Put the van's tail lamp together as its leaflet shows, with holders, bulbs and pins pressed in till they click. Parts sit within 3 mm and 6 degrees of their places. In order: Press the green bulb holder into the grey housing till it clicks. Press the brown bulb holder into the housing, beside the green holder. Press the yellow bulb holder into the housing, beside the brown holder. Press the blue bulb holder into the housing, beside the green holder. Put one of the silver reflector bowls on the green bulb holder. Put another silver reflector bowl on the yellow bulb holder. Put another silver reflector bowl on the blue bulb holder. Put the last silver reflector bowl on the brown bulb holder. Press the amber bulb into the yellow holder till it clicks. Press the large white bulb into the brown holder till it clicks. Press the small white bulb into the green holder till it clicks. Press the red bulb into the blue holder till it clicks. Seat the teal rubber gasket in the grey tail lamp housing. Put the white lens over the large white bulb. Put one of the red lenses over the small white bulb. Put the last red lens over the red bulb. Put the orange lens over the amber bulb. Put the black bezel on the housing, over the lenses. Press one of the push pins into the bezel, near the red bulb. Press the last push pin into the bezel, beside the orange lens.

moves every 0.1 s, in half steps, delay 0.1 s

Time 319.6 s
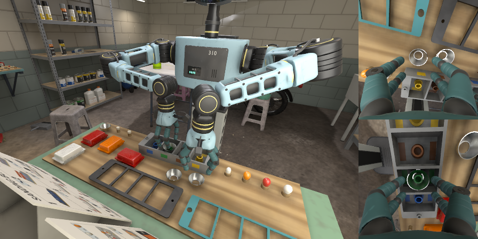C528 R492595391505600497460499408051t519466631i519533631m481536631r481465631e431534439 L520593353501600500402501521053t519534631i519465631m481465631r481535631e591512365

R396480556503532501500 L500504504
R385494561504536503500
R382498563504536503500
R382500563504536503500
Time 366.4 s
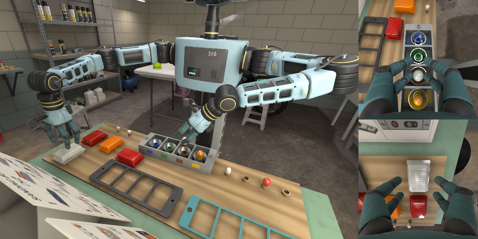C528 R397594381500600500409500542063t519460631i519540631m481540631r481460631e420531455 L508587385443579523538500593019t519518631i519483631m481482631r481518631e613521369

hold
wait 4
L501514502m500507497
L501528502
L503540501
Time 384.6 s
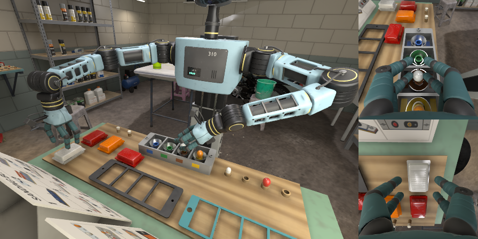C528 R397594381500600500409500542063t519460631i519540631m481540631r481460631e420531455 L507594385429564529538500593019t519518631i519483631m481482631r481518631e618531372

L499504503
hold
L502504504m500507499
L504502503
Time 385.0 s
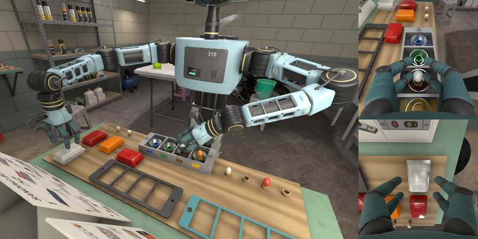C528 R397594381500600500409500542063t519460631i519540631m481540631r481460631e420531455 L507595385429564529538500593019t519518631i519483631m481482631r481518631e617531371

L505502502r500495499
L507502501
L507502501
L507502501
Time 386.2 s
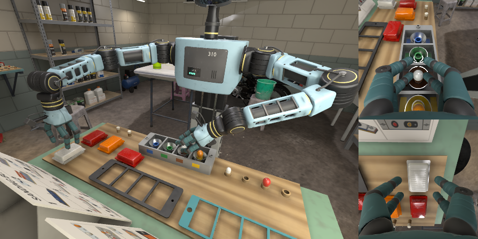C528 R397594381500600500409500542063t519460631i519540631m481540631r481460631e420531455 L508596385429564529538500593019t519518631i519483631m481483631r481518631e619532372

Lm500500498r500500499
Lm500499499r500500499
Lm500499499r500501499
Lm500499500
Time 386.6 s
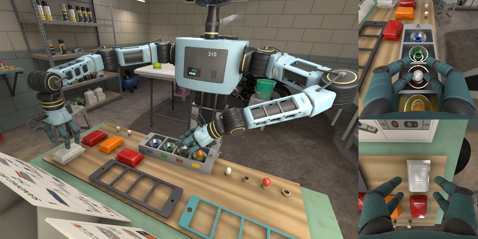C528 R397594381500600500409500542063t519460631i519540631m481540631r481460631e420531455 L509597385429564529538500593028t519522631i519478631m481481630r481519631e619532372

Lm500498500r500501499
Lm500497501r500502500
Lr500503501
Lm500498501r500502501
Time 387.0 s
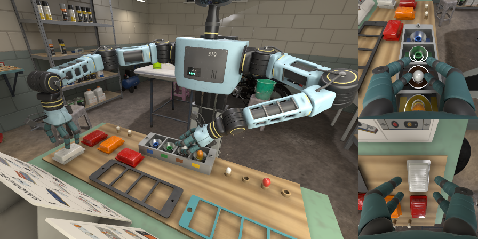C528 R397594381500600500409500542063t519460631i519540631m481540631r481460631e420531455 L509597385429564529538500593029t519523631i519478631m481480630r481520630e619532372

hold
hold
L500488504497500495500
L500478504496500491500
L498472505494500487500
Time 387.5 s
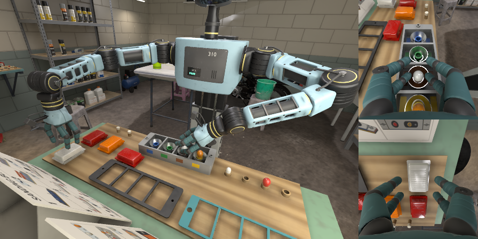C528 R397594381500600500409500542063t519460631i519540631m481540631r481460631e420531455 L508596385430565529538500593029t519523631i519478631m481478631r481522631e618532372

L497476504494500487500t500495500i500505500m500504500r500496500
L497482504496500486500
L496488502494500487500t500495500i500505500m500504500r500496500
L498492501493500486500t500495500i500505500m500504500r500496500
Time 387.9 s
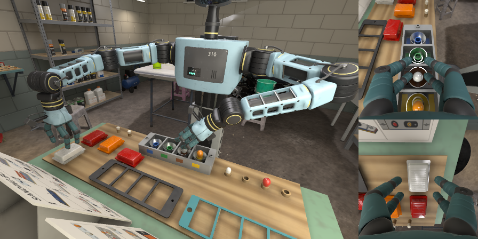C528 R397594381500600500409500542063t519460631i519540631m481540631r481460631e420531455 L508592385435571527538500593021t519518631i519482631m481481631r481519631e616527371

L499496503493500486500t500495500i500505500m500504500r500496500
L499496503494500487500t500495500i500505500m500504500r500496500
L499498503495500489500t500495500i500505500m500504500r500496500
L499500503497500493500t500497500m500504500r500496500
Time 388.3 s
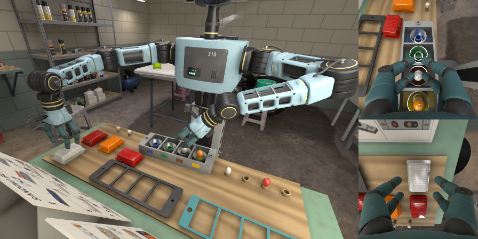C528 R397594381500600500409500542063t519460631i519540631m481540631r481460631e420531455 L508592385440577524538500593011t519513631i519486631m481485631r481515631e613524369

Lm500504500r500496500
L501502502t500497499i500504499m500504499r500496499
L501504502t500499500i500501500m500502500r500498500
L503508501t500501500
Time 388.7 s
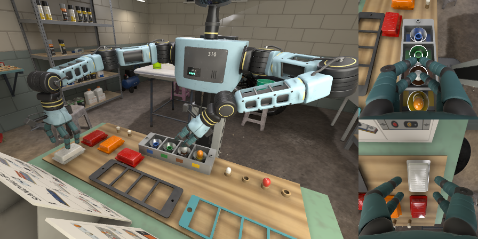C528 R397594381500600500409500542063t519460631i519540631m481540631r481460631e420531455 L507592385443579523538500593002t519509631i519491631m481490630r481511630e611523368

L503510501
L504514503t500501500
L502516504i500499500
L502516504
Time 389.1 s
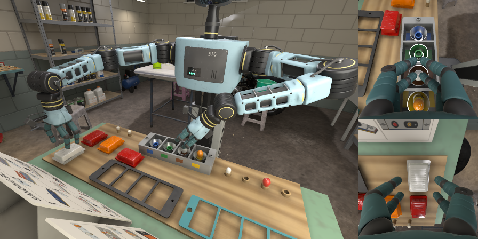C528 R397594381500600500409500542063t519460631i519540631m481540631r481460631e420531455 L508594385443579523538500593004t519510631i519491631m481490631r481510631e611524368

L501518502
hold
Lr500500501
Lm500501501
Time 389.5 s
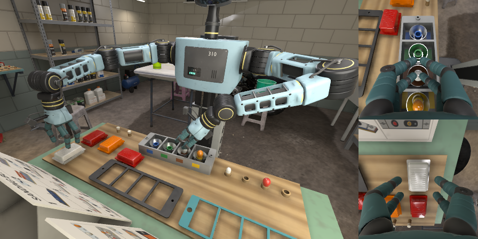C528 R397594382500600500409500542063t519460631i519540631m481540631r481460631e420531455 L508595386443579523538501593004t519510631i519490631m481490630r481510630e610524368

Lr500500502
hold
Lr500500502
L501510502
L501504502m500501501
L502492499t500511500i500489500m500488501r500513501
L502476499m500486500r500516501e504486503
L523462492m500486500r500516500e528484511
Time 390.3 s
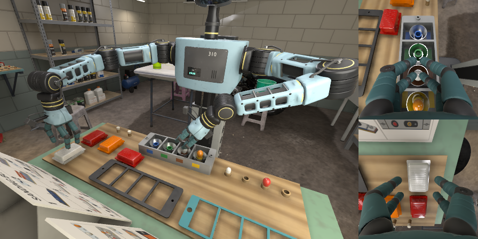C528 R397594381500600500409500542063t519460631i519540631m481540631r481460631e420531454 L508594385443579523538500593009t519513631i519488631m481488632r481511631e611524368

L557454475m500495499r500506499e564484527
L591462459m500501499r500499499
L614476446
L624490439502500499500m500502500r500497500
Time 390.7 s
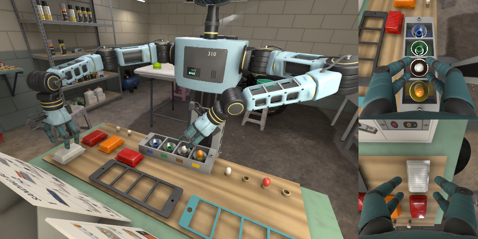C528 R397594381500600500409500542063t519460631i519540631m481540631r481460631e420530455 L512589383443579523538500593026t519521631i519479631m481477631r481525631e620522372

L627496437
L620498441
L612500447
L589506458
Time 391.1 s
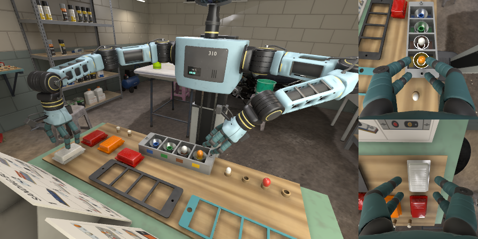C528 R397594381500600500409500542063t519460631i519540631m481540631r481460631e420530455 L535587371443579523537500593026t519521631i519479631m481479631r481521631e637524384

L560516472
L533520485
hold
hold
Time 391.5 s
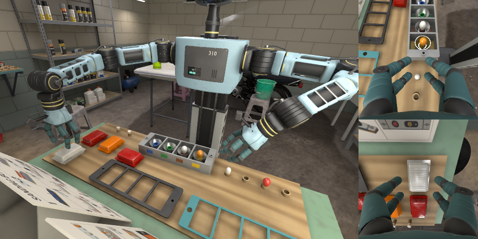C528 R397594381500600500409500542063t519460631i519540631m481540631r481460631e420530454 L547588365443579523538500593026t519521631i519479631m481479631r481521631e642525390

hold
hold
hold
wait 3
L499500503
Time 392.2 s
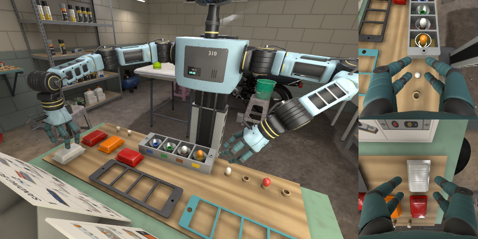C528 R397594381500600500409500542063t519460631i519540631m481540631r481460631e420530454 L547589365443579523538500593026t519521631i519479631m481479631r481521631e642525390

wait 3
L500518500
L498538501
L498558501
L500566500
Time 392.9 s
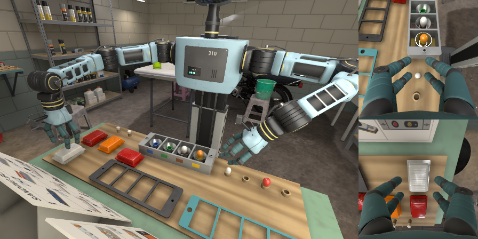C528 R397594381500600500409500542063t519460631i519540631m481540631r481460631e420530455 L547592365443579523538500593026t519521631i519479631m481479631r481521631e641526390

L501558502
L502544504
L502526504
hold
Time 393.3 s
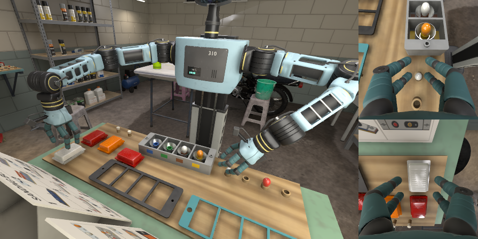C528 R397594381500600500409500542063t519460631i519540631m481540631r481460631e420530455 L547602365443579524538499593026t519521631i519479631m481479631r481521631e639528387

hold
Lt500495500i500505500m500505500r500494500
hold
Lt500495500m500505500r500494500
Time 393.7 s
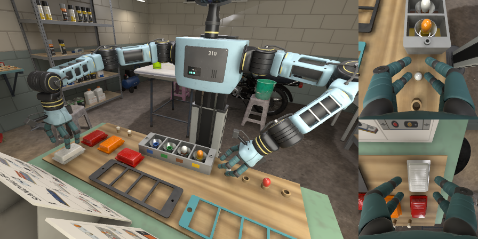C528 R397594381500600500409500542063t519460631i519540631m481540631r481460631e420530455 L547604365443579523538500593025t519520631i519480631m481480631r481520631e639528387

Lm500502500r500498500
Lt500497499i500505498m500506498r500494498
Lt500494498i500510497m500510496r500489496
Lt500493497i500512495m500513495r500487494
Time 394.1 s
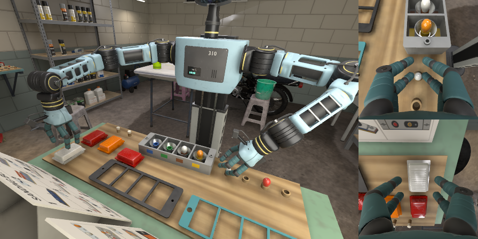C528 R397594381500600500409500542063t519460631i519540631m481540631r481460631e420530455 L547604365443579523538500593015t519515631i519484631m481484631r481515631e639528387

Li500509497r500488495
hold
hold
L501478502
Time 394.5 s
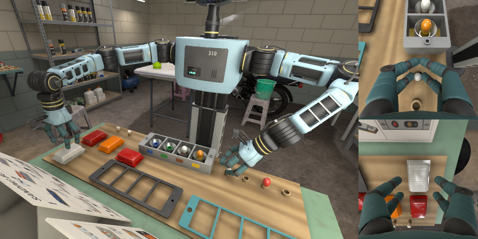C528 R397594381500600500409500542063t519460631i519540631m481540631r481460631e420530455 L547604365443579523538500593000t519509628i519495627m481485630r481513630e639528387

L501454502
L499422503
L492404506
L465412519
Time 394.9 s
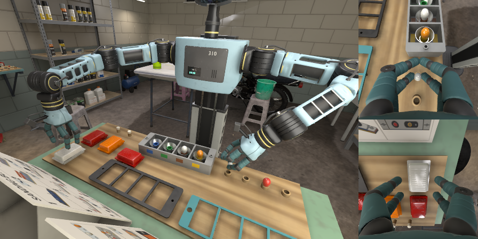C528 R397594381500600500409500542063t519460631i519540631m481540631r481460631e420530454 L547595365443579523537500593000t519509628i519495627m481485630r481513630e640527388

Re501500497 L434432534500500500500e476480472
L407460546
L394482552
L388494558
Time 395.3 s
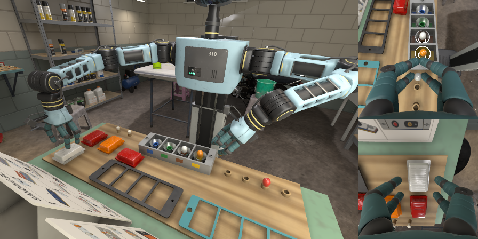C528 R397594381500600500409500542063t519460631i519540631m481540631r481460631e420530454 L536585370443579523537500593000t519509628i519495627m481485630r481513630e638524386

L387500560
L387500560e401486436
L387502560e388482440
L387502560
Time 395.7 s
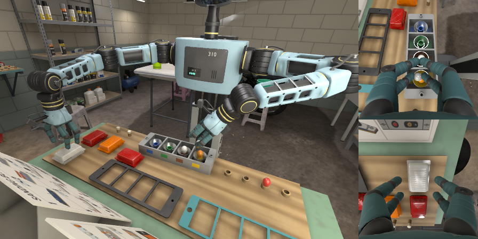C528 R397594381500600500409500542063t519460631i519540631m481540631r481460631e420530455 L517585379444580523537500593000t519509628i519495627m481485630r481513630e624522374

L389502559
L400504554
L414506547
L442514532
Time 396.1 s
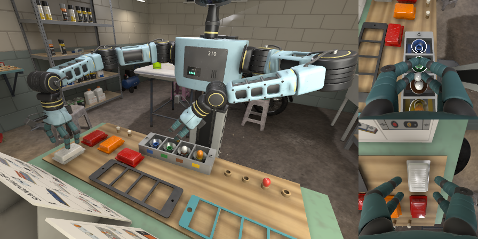C528 R397594381500600500409500542063t519460631i519540631m481540631r481460631e420530455 L498585388444580523538499593000t519509628i519495627m481485630r481513630e604519367

L467518520
L488516508
hold
hold
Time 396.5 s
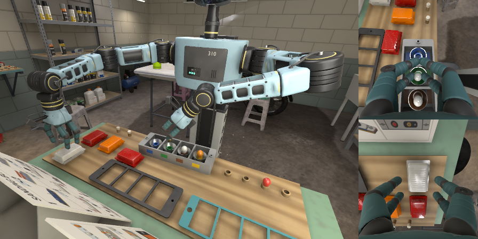C528 R397594381500600500409500542063t519460631i519540631m481540631r481460631e420530455 L492588391443579523537500593000t519509628i519495627m481485630r481513630e595520365

hold
hold
hold
hold
L504500503
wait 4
L503498501
hold
hold
L506514499e502498499
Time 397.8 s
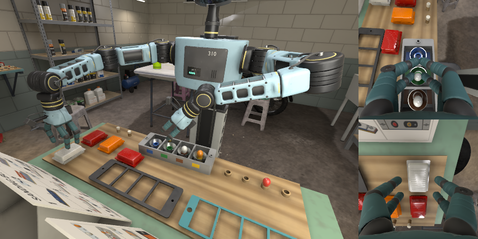C528 R397594381500600500409500542063t519460631i519540631m481540631r481460631e420530455 L492588391443579523537500593000t519509628i519495627m481485630r481513630e595520365

L511528499
L511538499
L511540499
L506534499
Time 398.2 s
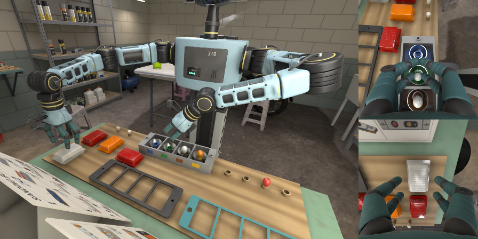C528 R397594381500600500409500542063t519460631i519540631m481540631r481460631e420530455 L493592391443579523537500593000t519509628i519495627m481485630r481513630e595521365

L504528500
hold
hold
L504504503500498500500
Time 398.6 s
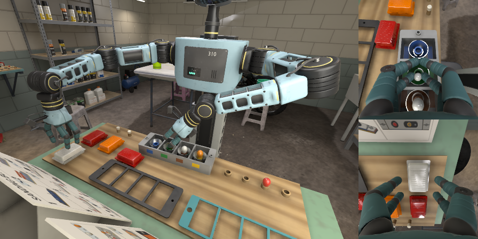C528 R397594381500600500409500542063t519460631i519540631m481540631r481460631e420530455 L494597391443579523537500593000t519509628i519495627m481485630r481513630e595523365

hold
hold
hold
hold
